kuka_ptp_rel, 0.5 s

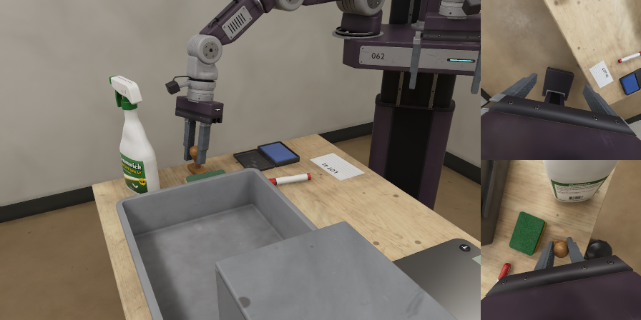R joints 34 76 46 7 44 -24, 554 -495 48, 25 -6 -97, -26 -97 0, 30. L joints -23 25 101 0 54 23, 406 41 233, 0 0 -100, 0 -100 0, 110. Torso joints 803. Camera 1388 -29 532, -82 -34 -46, -36 93 -4

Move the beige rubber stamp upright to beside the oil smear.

R: PTP_REL {A1 -2.11, A2 -11.62, A3 10.16, A4 -0.13, A5 1.33, A6 0.33}
R: GRIP(0.4)
L: PTP_REL {A1 0.07, A2 -0.05, A3 0.09, A4 0.02, A5 -0.05, A6 -0.08}
